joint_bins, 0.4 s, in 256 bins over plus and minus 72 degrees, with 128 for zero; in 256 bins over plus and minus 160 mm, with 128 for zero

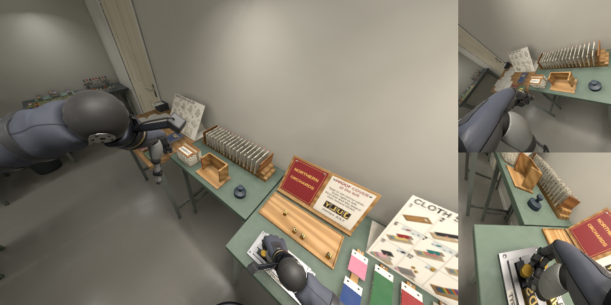R joints -22 29 -30 124 -16 -65 51, 328 -183 907, 1 -1 -100, 100 -9 1, 6, tips 16 35 123, 24 62 125, 6 50 120, -10 43 56, -22 42 51. L joints 98 48 -74 129 72 -97 77, 457 142 1320, 0 0 -100, -100 0 0, 96, tips 15 12 123, 21 -106 124, 4 -106 125, -13 -107 122, -28 -104 102. Torso joints 897. Base. Camera 134 -10 1618, 76 -7 -65, -10 -100 0

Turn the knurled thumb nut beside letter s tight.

129 128 128 128 129 128 127 1 123 120 132 129 135 130 128 128 128 128 128 128 128 128 128 128 128 128 128 128 128 128 255 128 128 128 128 128 128 128 128 128 128 128 128 128 128 128 128 128 128 128
